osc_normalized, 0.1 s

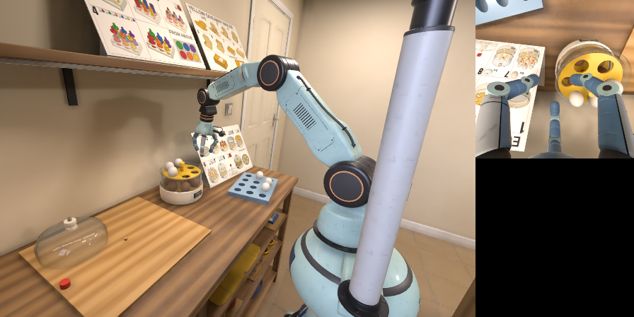R 616 -166 217, 13 -6 -99, 51 86 1, 56, tips 0 -36 146, 32 18 147, -31 18 146. Base. Camera 21 619 540, 43 -83 -34, -87 -49 8

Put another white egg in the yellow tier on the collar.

[-0.123, -0.078, -0.010, 0.007, 0.011, 0.004, 0.20, 0.000, 0.000, 0.000, 0.000, 0.000, 0.000, 0.000, 0.000, 0.000, 0.000, 0.000, 0.000]
